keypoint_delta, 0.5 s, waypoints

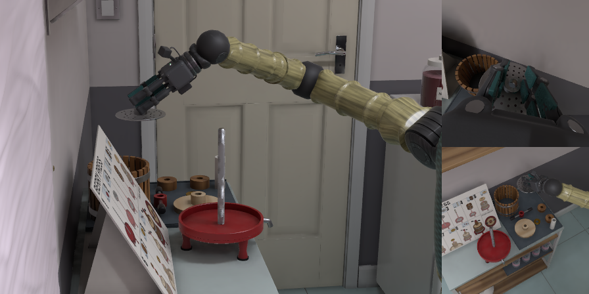R -204 415 1824, -80 57 -16, -20 -1 98, 33. Camera 685, 0 28 96, 100 -1 0

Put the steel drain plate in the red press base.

R596436355505500494502501473
